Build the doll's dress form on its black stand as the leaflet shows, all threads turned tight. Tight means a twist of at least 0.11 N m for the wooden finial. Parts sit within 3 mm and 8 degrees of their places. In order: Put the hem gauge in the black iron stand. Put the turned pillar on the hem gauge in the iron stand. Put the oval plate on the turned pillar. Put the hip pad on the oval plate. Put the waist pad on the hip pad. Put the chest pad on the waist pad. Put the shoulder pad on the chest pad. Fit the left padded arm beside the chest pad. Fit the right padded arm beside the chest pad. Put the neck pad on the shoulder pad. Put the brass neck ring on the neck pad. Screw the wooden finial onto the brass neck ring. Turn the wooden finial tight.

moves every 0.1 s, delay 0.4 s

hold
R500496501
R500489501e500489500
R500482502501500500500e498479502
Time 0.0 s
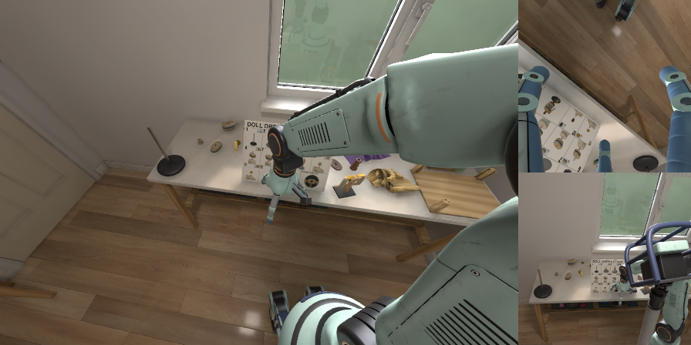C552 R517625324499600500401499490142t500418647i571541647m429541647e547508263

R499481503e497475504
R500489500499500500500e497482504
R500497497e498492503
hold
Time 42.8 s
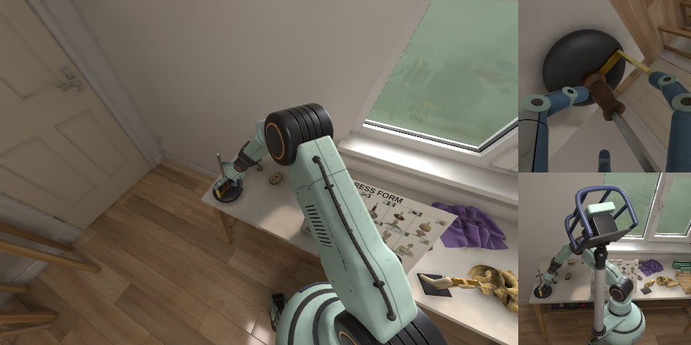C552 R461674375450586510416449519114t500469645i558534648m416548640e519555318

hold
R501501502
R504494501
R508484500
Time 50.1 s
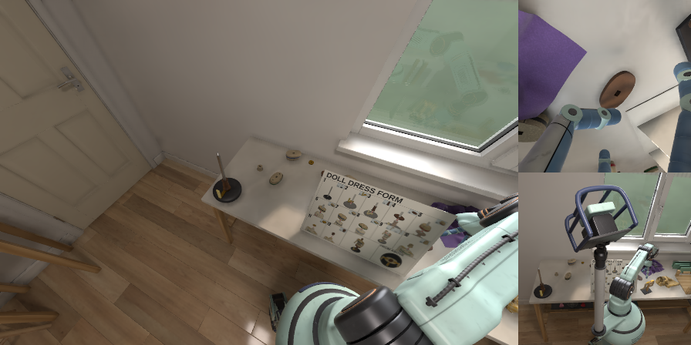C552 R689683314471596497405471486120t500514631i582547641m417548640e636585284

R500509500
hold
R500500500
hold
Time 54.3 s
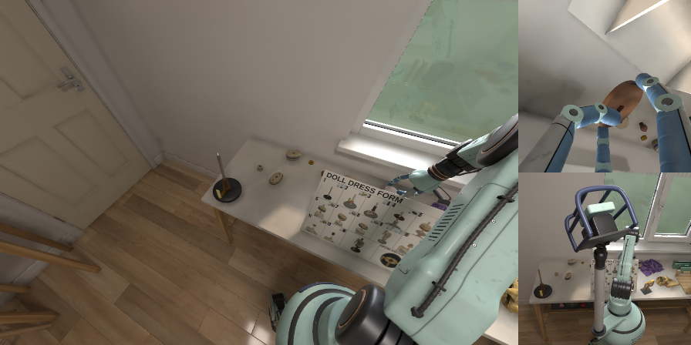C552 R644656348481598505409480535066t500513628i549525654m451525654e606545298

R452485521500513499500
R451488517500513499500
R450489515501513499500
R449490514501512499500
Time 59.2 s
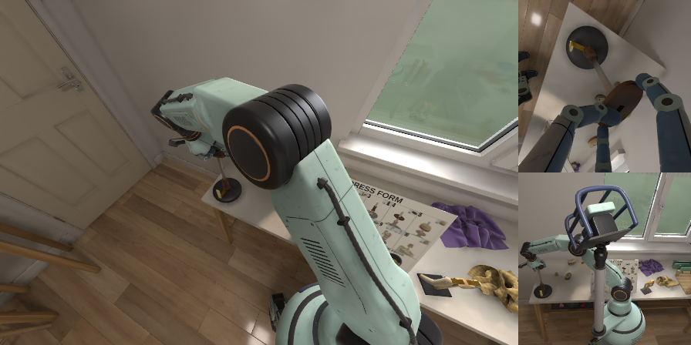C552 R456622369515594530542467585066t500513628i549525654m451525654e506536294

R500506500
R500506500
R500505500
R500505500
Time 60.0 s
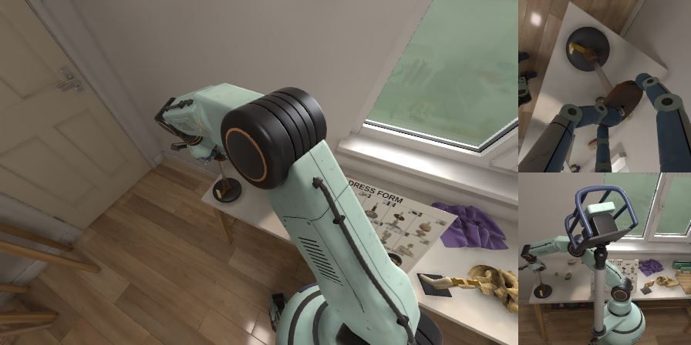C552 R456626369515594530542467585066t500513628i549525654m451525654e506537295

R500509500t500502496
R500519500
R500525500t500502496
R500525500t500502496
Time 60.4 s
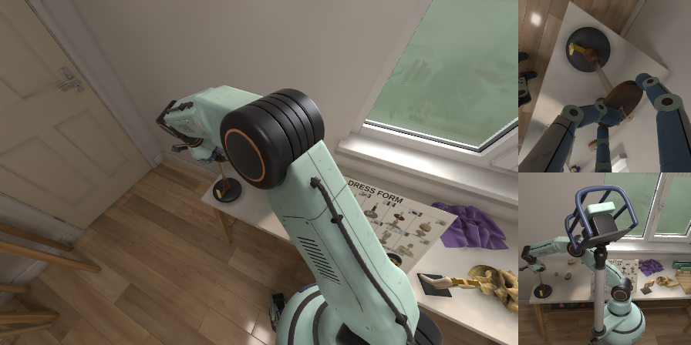C552 R456628369515594530542467585066t500513628i549525654m451525654e505538295

R500526500
R500526500
R500527500
R500526500
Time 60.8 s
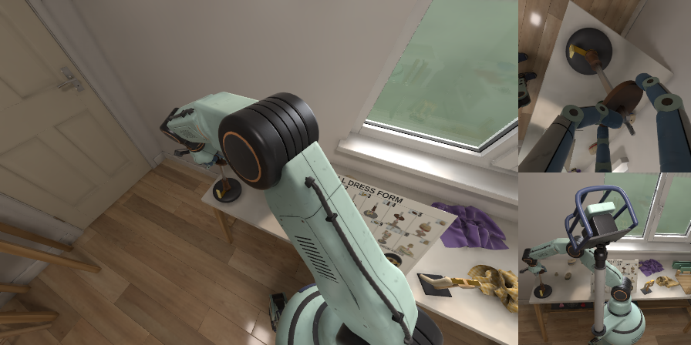C552 R456635369515594530542467585067t500515624i549525654m451525654e504540296

R500527500
R500526500
R500527500
R500526500
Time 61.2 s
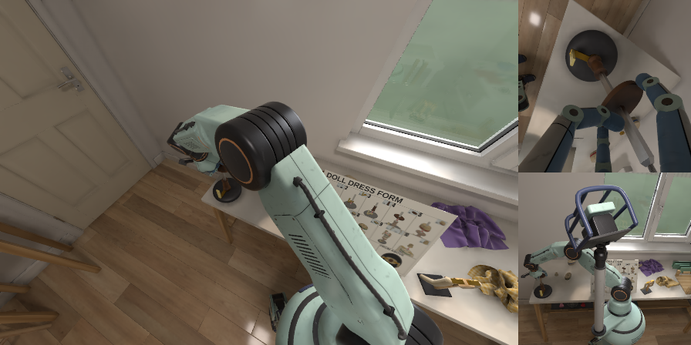C552 R456646369515594530542467585068t500516621i549525654m451525654e501545299

R500524500501500501500
R500521500
R500516500
R500511500
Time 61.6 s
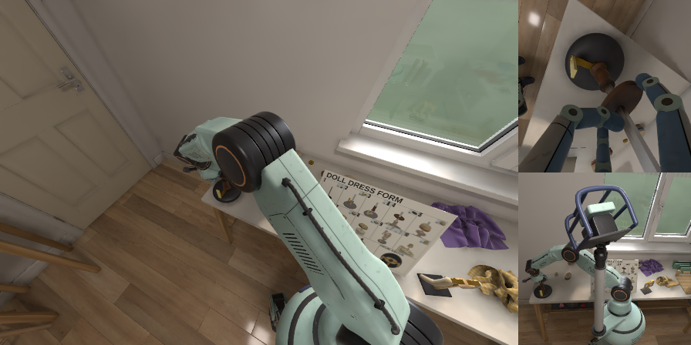C552 R456658369516594530542467585068t500516621i549525654m451525654e499551302

R500505500500500500500
hold
hold
Rt500500499i508505499m492505499
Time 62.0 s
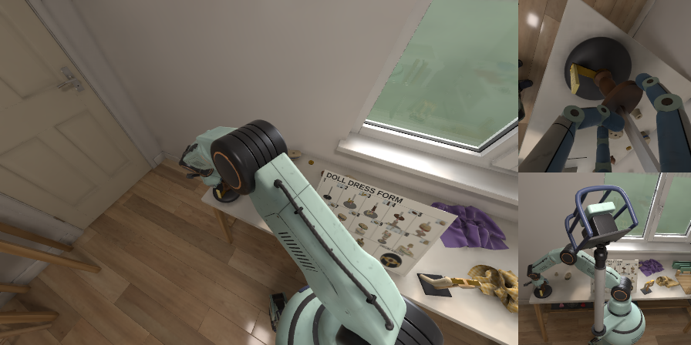C552 R456667369515594530542466584068t500516621i549525654m451525654e497556304

Ri514510497m486510497
Ri514511496m486511496
Rt500500501i505505497m495505497
Ri505504496m495504496
Ri505504496m495504496
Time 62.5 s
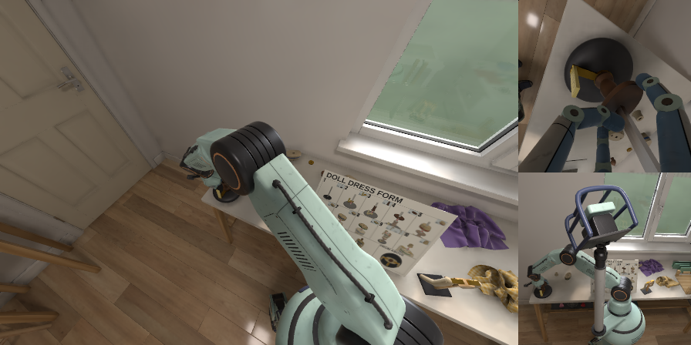C552 R456668369515594530542466584070t500516620i550526654m450525654e497556304

Rt500500502i504503497m496503497
Ri500500498m500501498
Rt500500502i498499499m502499499
Ri497498499m503498499
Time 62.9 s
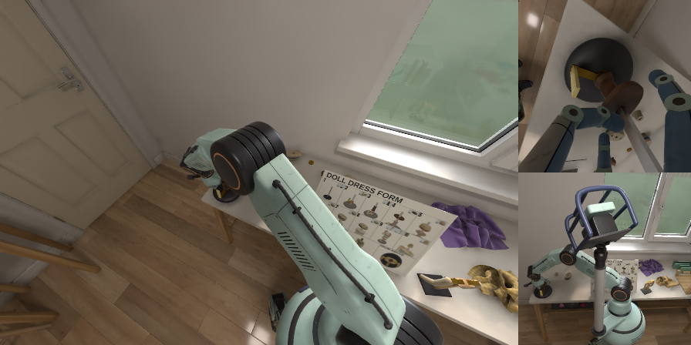C552 R456668369515594530542466584088t500517621i561535650m439534650e497556304

Rt500500498
hold
R500498499
R497490495t500500498
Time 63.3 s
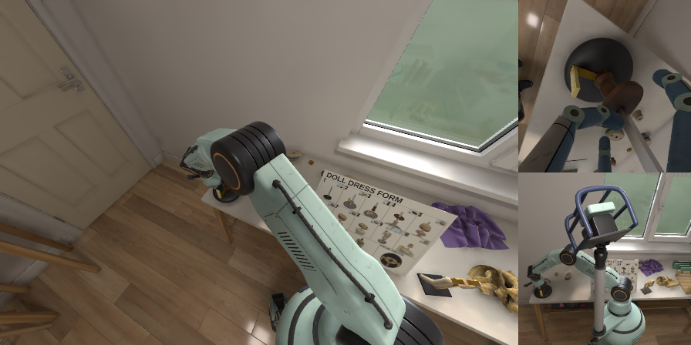C552 R456668369515594530542466584092t500516623i563536647m437536647e497556304

R495481489t500500499
R498472480
R504469472499501500500
R517474466499502500500
R530482465499502501500t500500501
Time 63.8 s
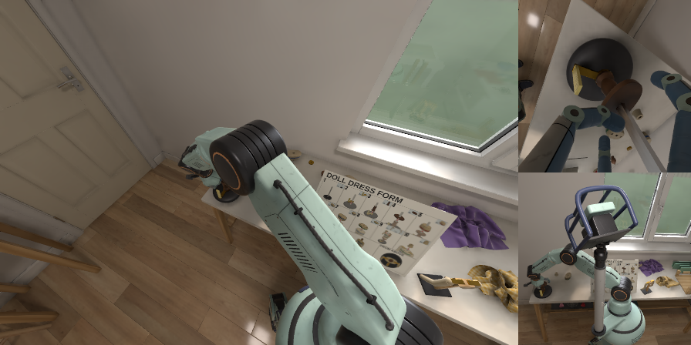C552 R455665367515594530542466584089t500517620i561535646m439535647e497555303

R542490476497503502500
R549495490496505502500t500500501
R552500503496506502500t500500501
R551503513496507503500t500499502
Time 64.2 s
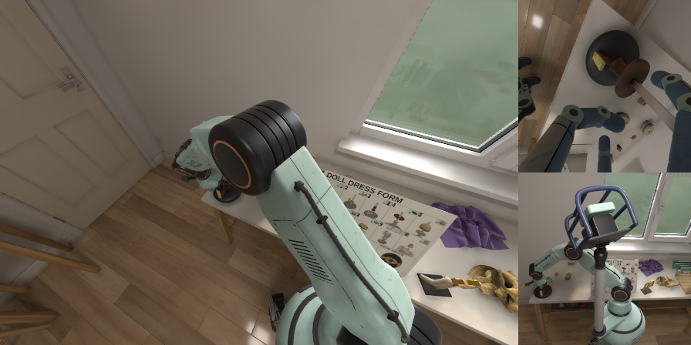C552 R460654355515594530543467584089t500517620i561535646m439535647e501542295

R552504517496507503500t500499502
R551504518496506503500t500500501
R552504518496506502500t500501498
R552504517496506502500
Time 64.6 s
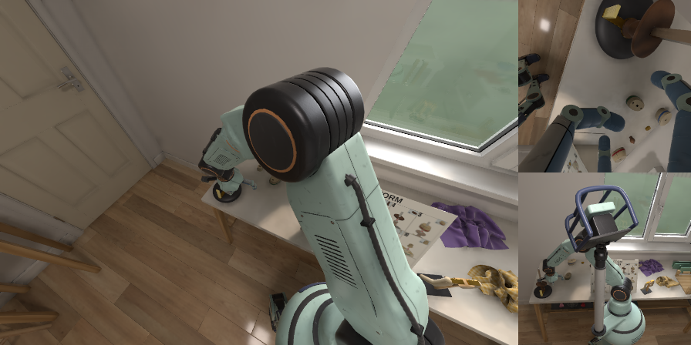C552 R481653352513596525550472582089t500517621i561535646m439535646e513531293

R552504517496507503500t500500497
R551504518497507503500
R551504518497506502500
R552505517497506502500
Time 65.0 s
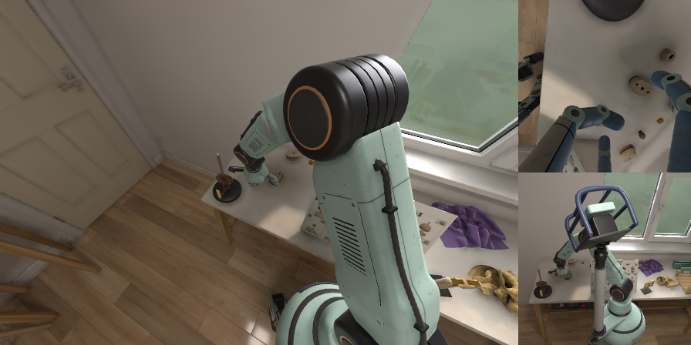C552 R503654360510598518559480578089t500516622i561535646m439535646e525529298

R551505517497506503500
R551505517497506503500t500500501
R551505515497506502500
R552507513497505502500t500500501
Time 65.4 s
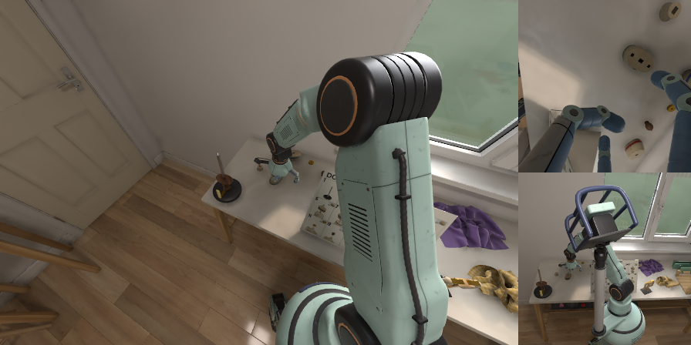C552 R526656367507599512567487573089t500516619i561535646m439535646e536530304

R552508512497504502500t500500501
R552510511498504501500t500500502
R552511510498504501500
R552512508499503501500t500500502
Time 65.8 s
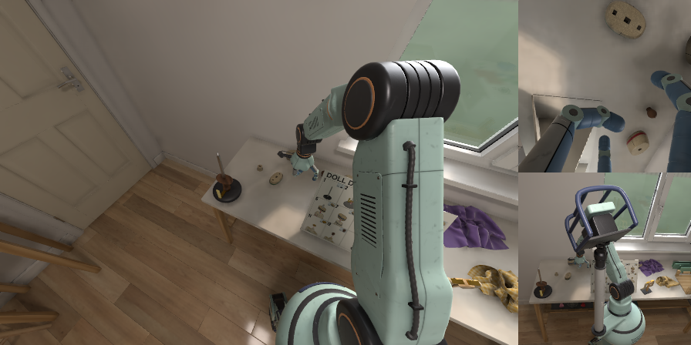C552 R548659374503600506574493567089t500516620i561535646m439535646e548534309

R552513506499502501500
R552514505499502500500t500500498
R551515503499502500500
R552516502
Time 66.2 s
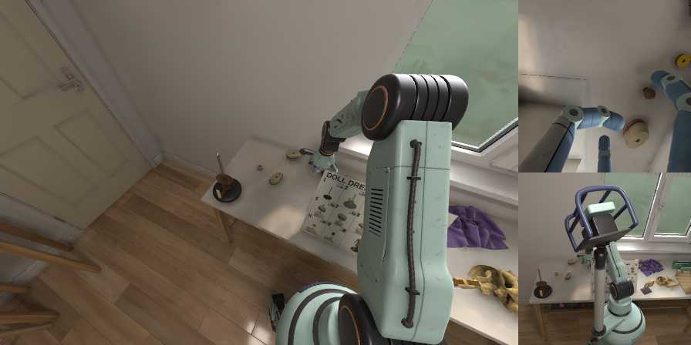C552 R571663379501600502578498563089t500516622i561535646m439535646e560540315

R550516501t500500498
R546516501t500500499
R535513500
R525509500500501499500
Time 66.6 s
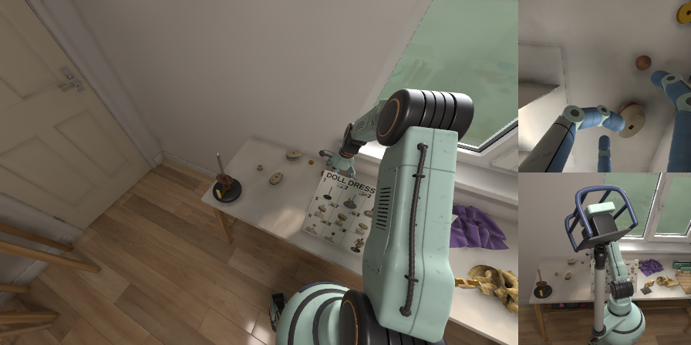C552 R593669381499600501579500561089t500516621i561535646m439535646e573548319

R512504500t500500501
R504501500500500500500
Rt500500501
Rt500500501
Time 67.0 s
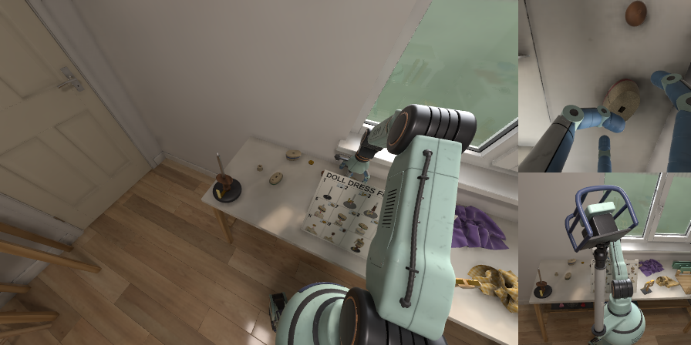C552 R611675381499600501580500561089t500516620i561535646m439535646e583557320

Rt500496506
Rt500484514
Rt500489507
Rt500490503
Rt500491502
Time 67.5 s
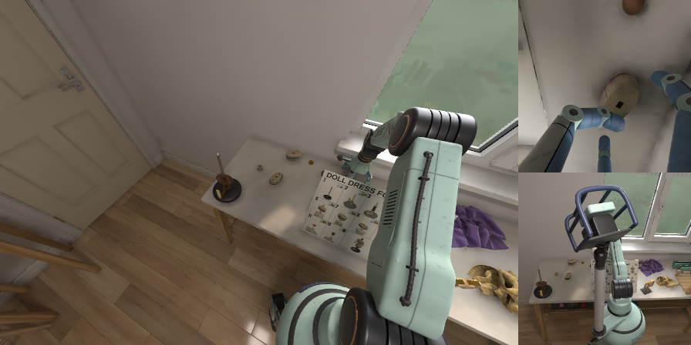C552 R613676381499600500580500560089t500517621i561535646m439535646e585559320

Rt500489504
Rt500478513
Rt500476512
Rt500477509
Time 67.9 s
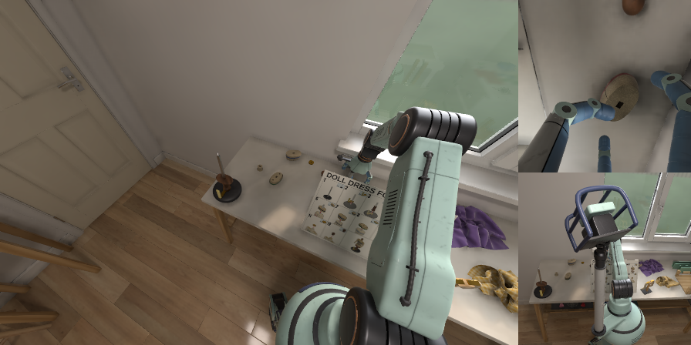C552 R613676381499600500580500560081t500505631i561535646m439535646e585559320

Rt500482504
hold
hold
hold
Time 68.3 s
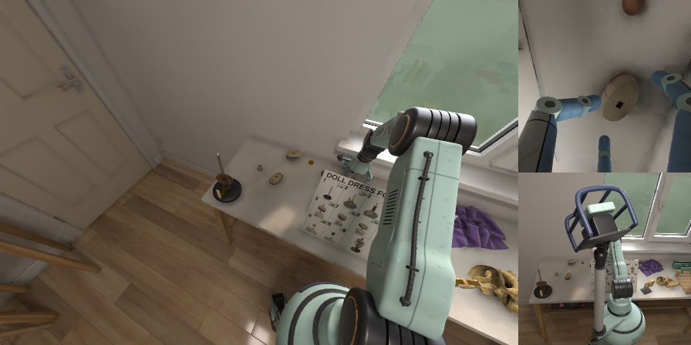C552 R613676381499600500580500560090t500482643i561535646m439535646e585559320

R502507498500498500500
R504515497500497500500
R503522497
R501525498500499500500
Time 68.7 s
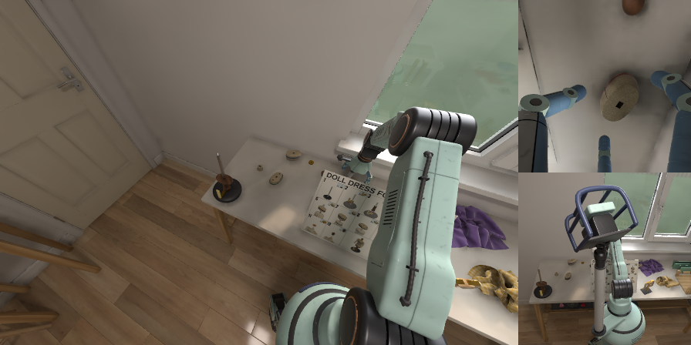C552 R613676381499600500580500560101t500465647i561535646m439535646e585559320

R501522500
R500515500
R500507500
hold
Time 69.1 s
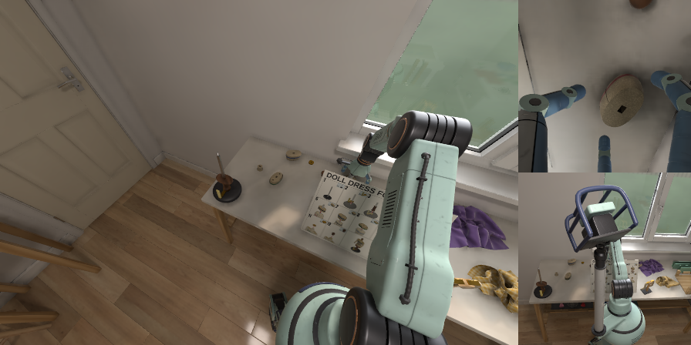C552 R614681380499600500578500562102t500464647i561535646m439535646e586562322

R500500500
hold
Ri493496501m507497501
Ri489494502m511494502
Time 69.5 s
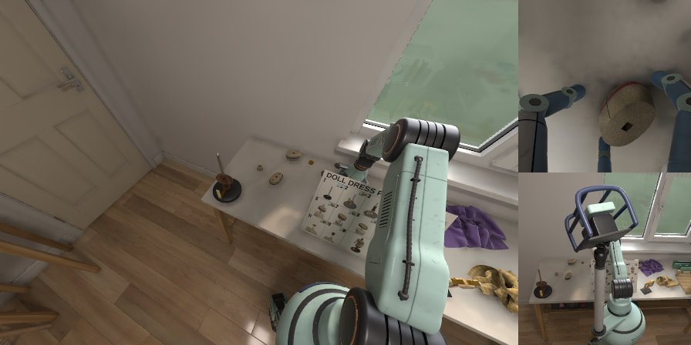C552 R614688380499600500578500563102t500464647i561535646m439535646e587567323

Ri489494502m511494502
Ri490495502m510494502
Ri491495501m509494501
Ri490495501m511494501
Ri490496500m511496500
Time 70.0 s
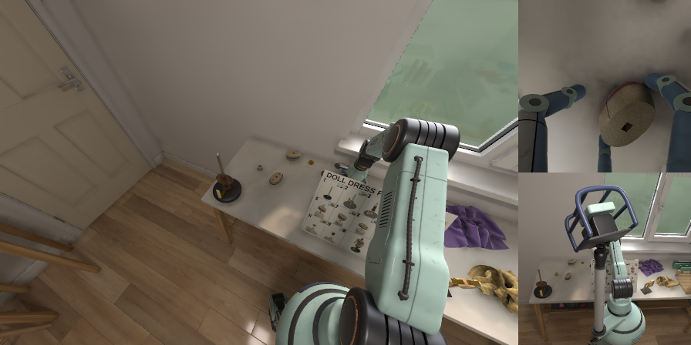C552 R614688380500600500578500563091t500464647i554531648m446531648e587567323

hold
Rm510498500
Rm510499500
hold
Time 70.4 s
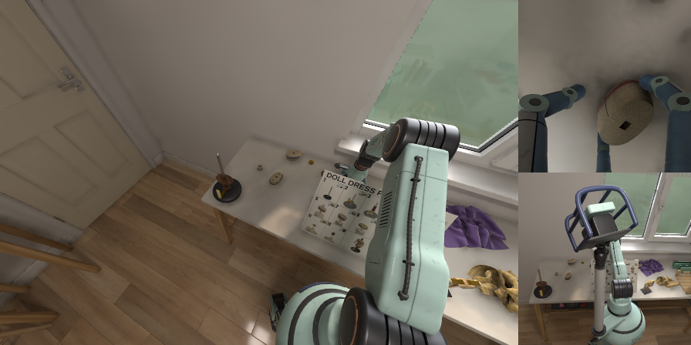C552 R614688380500600501578500563084t500464647i551527649m449526649e587567323

hold
R500490500
R499478500
R493465499
R484459498
R471461497
R461466496
R457469495
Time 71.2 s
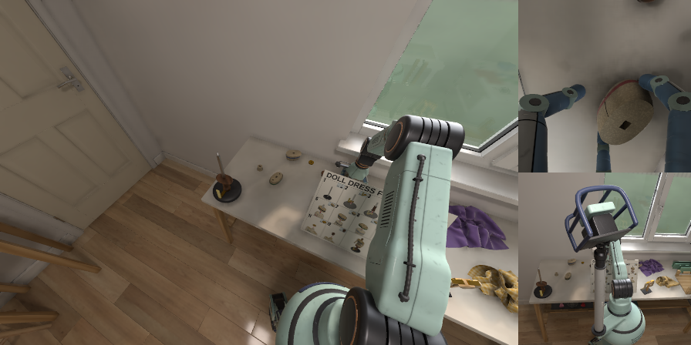C552 R614684380500600501578500563084t500464647i551527649m450526649e587563322

R454470495500499500500
R453473496500498500500
R451475496499497500500
R450479496499497501500
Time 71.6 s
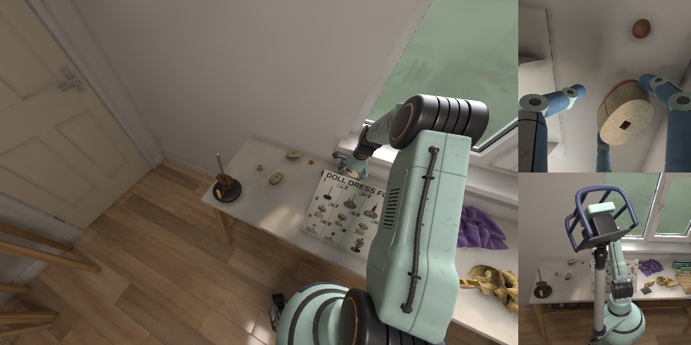C552 R603668379500600501578500563084t500464647i551527649m450526649e579549317

R450482497500496501500
R449483497500495500500
R448484497499495500500
R448484497499495501500
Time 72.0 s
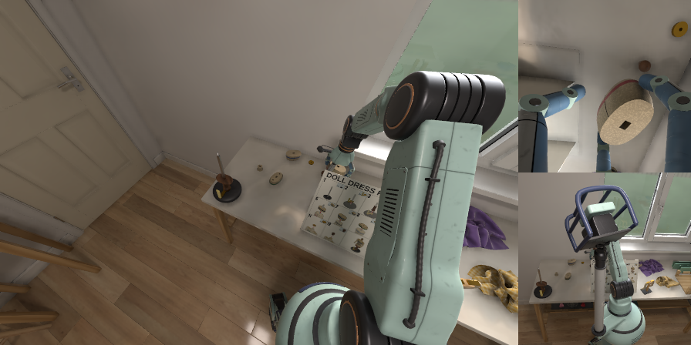C552 R582656376500600501576499565084t500464647i551527649m450526649e567537312

R448484497500494501500
R449484497500494501500
R449484497500495500500
R448484497500495500500
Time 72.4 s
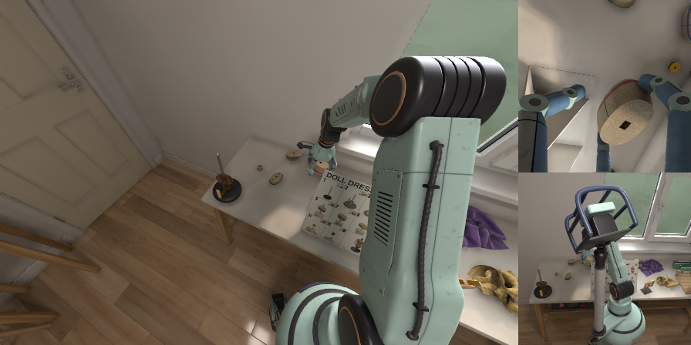C552 R560648375500600501572499570084t500464647i551527649m450526649e556531307

R449484497499495501500
R448484497499495501500
R449484497500494501500
R448483497500494500500
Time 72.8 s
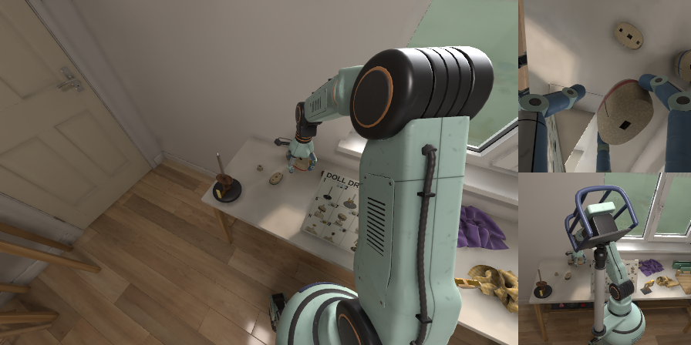C552 R537641373500600501565499576084t500464647i551527649m450526649e546528303

R449483497500495500500
R449481497500495501500
R451479497500495501500
R452476497500495501500
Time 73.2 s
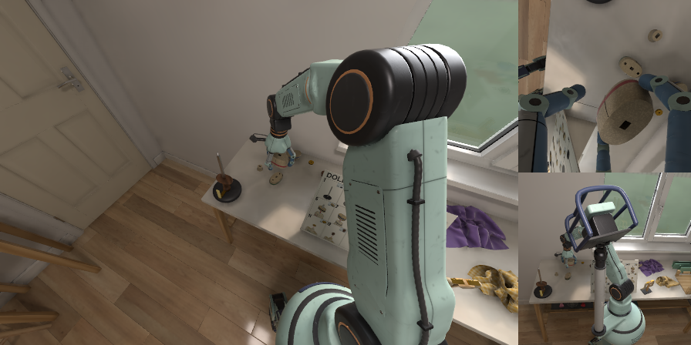C552 R515634372500600500559500581084t500464647i551527649m450526649e537527301

R453475497500494500500
R452476497500494500500
R451479497500495500500
R451484499500495501500
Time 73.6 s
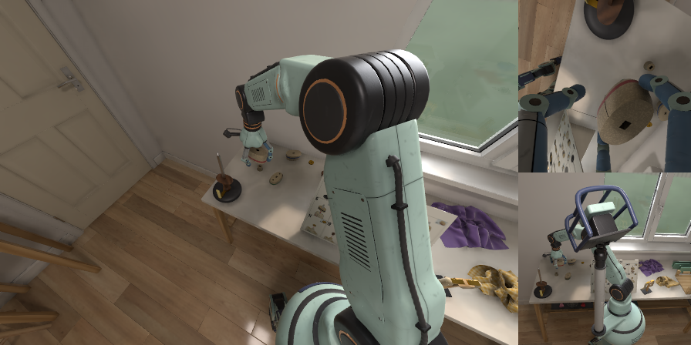C552 R493625370500600500553500585084t500464647i551527649m450526649e528529299

R454491500500495501500
R466501501
R481509501500498500500
R493508500
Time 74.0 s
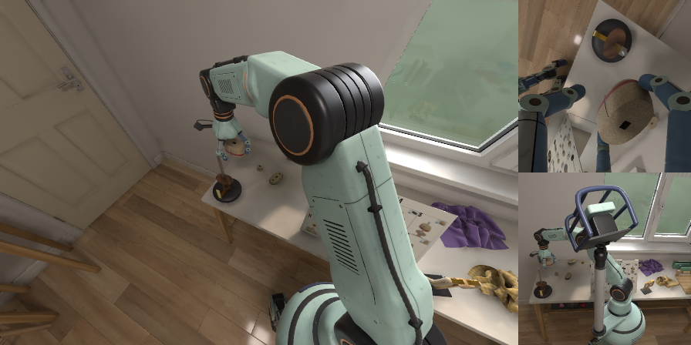C552 R472615369500600500545500589084t500464647i551527649m450526649e519532299

hold
R500499500500500501500
hold
R500500500
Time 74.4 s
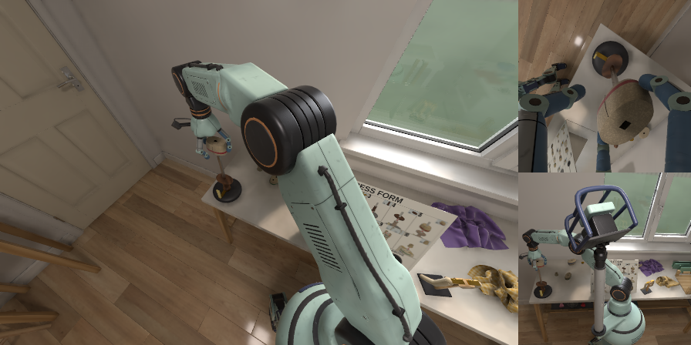C552 R457614369500600500541500591084t500464647i551527649m450526649e511540302

R500501500501500500500
R500502500
R500503500501501499500
R500504500501501499500
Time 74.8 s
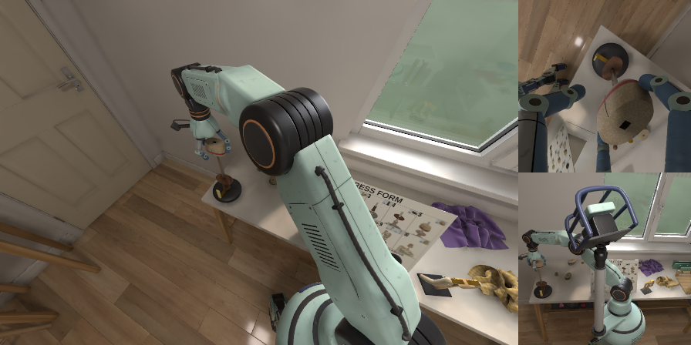C552 R456615369499600500540500592084t500464647i551527649m450526649e510541302

R500505500
R501505500501500500500
R501505500
R500505500
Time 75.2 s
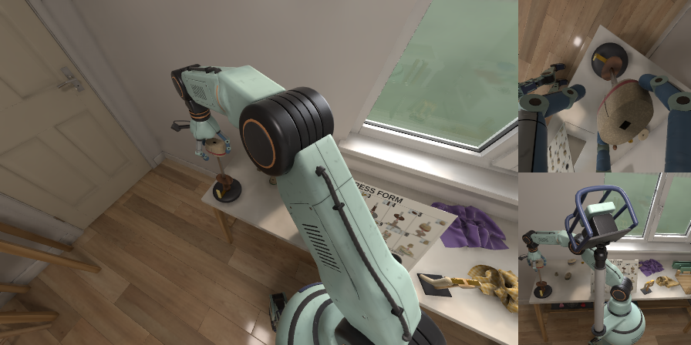C552 R456616369500600501541499591084t500464647i551527649m450526649e510540302

R500506500
R500505500
R500505500
R500505500
